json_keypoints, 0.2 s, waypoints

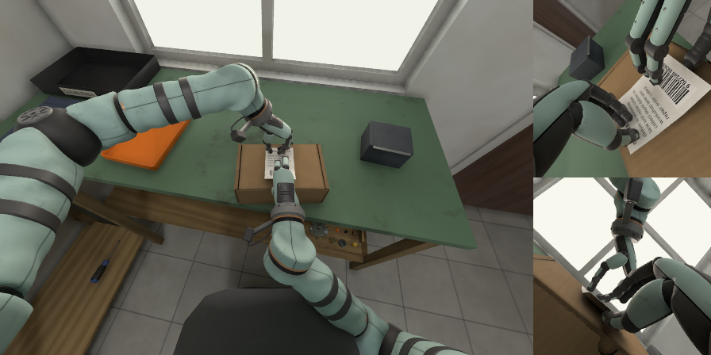R 448 -31 869, 77 -2 -64, 64 -2 77, 23, tips 14 19 105, 17 54 105, 3 54 105. L 526 -24 854, 3 10 -99, -7 99 10, 12, tips 13 -27 104, 18 -50 104, 3 -52 105. Base. Head 0 45. Camera 187 0 1263, 53 0 -85, 0 -100 0
{"right": {"points": [355.3, -29.1, 945.5, 434.0, -31.0, 852.4, 461.4, -31.9, 885.6], "thumb": [13.6, 18.7, 104.6], "index": [17.4, 54.3, 105.4], "middle": [3.3, 54.4, 105.2]}, "left": {"points": [522.5, -35.4, 973.9, 524.6, -7.9, 856.0, 527.0, -39.4, 853.0], "thumb": [12.8, -26.6, 104.4], "index": [17.5, -49.8, 104.4], "middle": [3.2, -52.1, 104.9]}, "base": [0.0, 0.0, 0.000], "head": [0.000, 0.788]}

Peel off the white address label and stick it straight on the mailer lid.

{"right": {"points": [368.2, -29.1, 957.3, 429.6, -31.1, 851.4, 465.8, -32.0, 883.4], "thumb": [12.8, 13.7, 105.6], "index": [17.4, 54.3, 105.3], "middle": [2.6, 53.9, 105.4]}, "left": {"points": [522.8, -35.0, 965.2, 524.8, -3.5, 847.9, 527.4, -40.3, 843.9], "thumb": [12.6, -26.4, 104.9], "index": [18.2, -60.9, 107.3], "middle": [3.7, -52.2, 105.2]}, "base": [0.1, 0.1, 0.000]}
